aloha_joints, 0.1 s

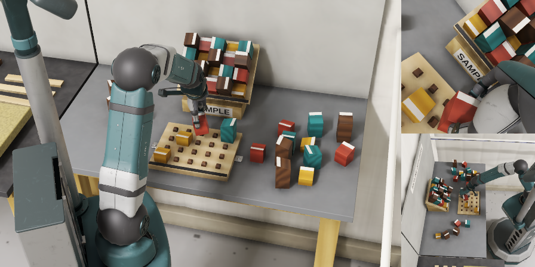R joints -56 21 111 20 -9, 344 438 101, -1 -18 -98, 44 88 -16, 22, tips 16 21 124, 15 71 125, 7 45 63. Torso joints 590. Base. Camera 52 -913 1270, 16 73 -66, 97 -25 -4
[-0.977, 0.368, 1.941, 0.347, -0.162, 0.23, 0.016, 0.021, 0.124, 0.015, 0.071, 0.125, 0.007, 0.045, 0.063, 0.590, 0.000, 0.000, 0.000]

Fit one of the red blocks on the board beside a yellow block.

[-1.017, 0.355, 2.006, 0.162, 0.151, 0.07, 0.016, 0.037, 0.121, 0.017, 0.056, 0.121, 0.007, 0.045, 0.063, 0.590, 0.000, 0.000, 0.000]
